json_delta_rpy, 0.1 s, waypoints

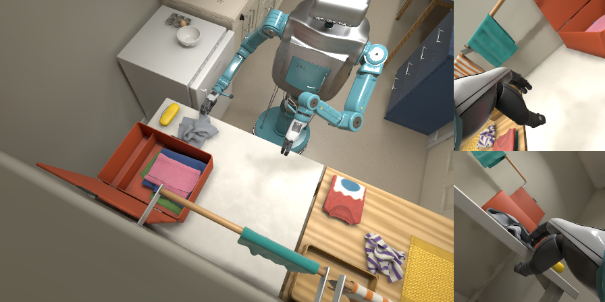R 434 -452 -6, 79 -9 -60, 60 -6 80, 55, tips 15 11 125, 22 81 125, 4 80 125. L 565 48 242, 21 1 -98, -98 -6 -21, 66, tips 15 -6 124, 21 -87 126, 4 -87 125. Base. Camera 1135 9 1278, -38 -17 -91, -44 90 2

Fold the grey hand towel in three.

{"right": {"position": {"x": 0.7, "y": -0.6, "z": -9.3}, "rotation": {"roll": 0.2, "pitch": 0.1, "yaw": 0.3}, "grip": 0.58, "thumb": {"thumb_x": -0.9, "thumb_y": 0.9, "thumb_z": -0.9}, "index": {"index_x": -0.2, "index_y": 0.9, "index_z": 0.0}, "middle": {"middle_x": 0.0, "middle_y": 2.3, "middle_z": 0.7}}, "left": {"position": {"x": -0.2, "y": 0.2, "z": -0.4}, "rotation": {"roll": -0.5, "pitch": 0.2, "yaw": 0.4}, "thumb": {"thumb_x": 0.1, "thumb_y": -0.1, "thumb_z": 0.0}, "middle": {"middle_x": 0.1, "middle_y": -0.9, "middle_z": -0.4}}, "base": {"forward": 0.3, "left": -0.4, "turn_left": 0.0}}
